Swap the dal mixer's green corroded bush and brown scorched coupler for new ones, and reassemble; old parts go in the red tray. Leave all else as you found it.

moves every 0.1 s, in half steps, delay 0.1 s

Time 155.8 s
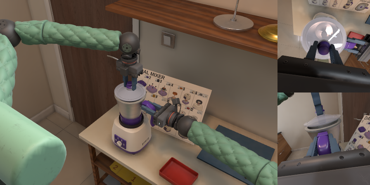C538 R503688472421500561561500579029e607662329 L486673484500600500580500440035e360612491

L497484500
R500500497499500498500 L499486498
R500498497500500500500 L499488498
hold
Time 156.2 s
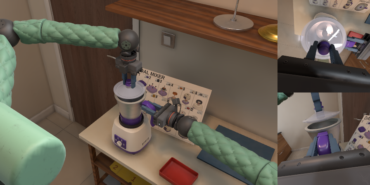C538 R503688472421499561561500579029e607663329 L486670485500600500580500440035e359611491

R500496497
hold
hold
hold
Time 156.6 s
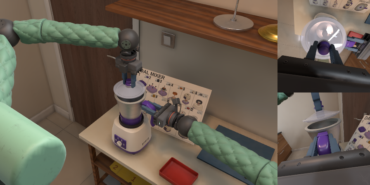C538 R503688472421500561561500579029e607662330 L486670485500600500580500440035e359611491

hold
R501496494 L501496494
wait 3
L497484502
L493474510e509494499
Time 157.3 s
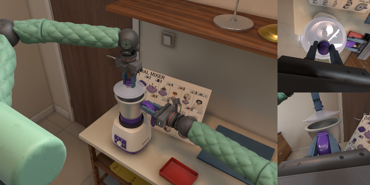C538 R503688471421500561561500579029e607662329 L486670485500600500580500440035e359611491

L483464532e498494497
L471460553
L456466573
L449480583e474518501
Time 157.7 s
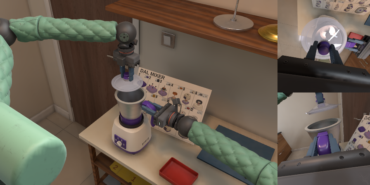C538 R503688471421500561561500579029e607662329 L482663494500600499580499440035e353611489

L441498586
L438516579
L436540568
L438558551e466540504
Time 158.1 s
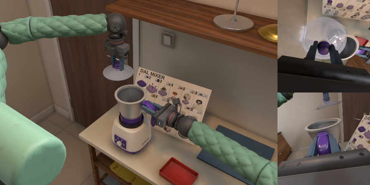C538 R503688471421500561561500579029e607662329 L469665512500600499580499440035e342619489

L440574533e465542503
L446582514e468546503
L453594499e471548504
L460594489e475544503
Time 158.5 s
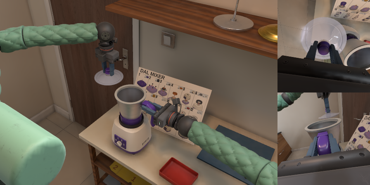C538 R503688471421500561561500579029e607662329 L457682519500600500580500440035e332628488

L463596480e480542502
L466596473e482542503
L471598466e488538504
L476594463e493534505
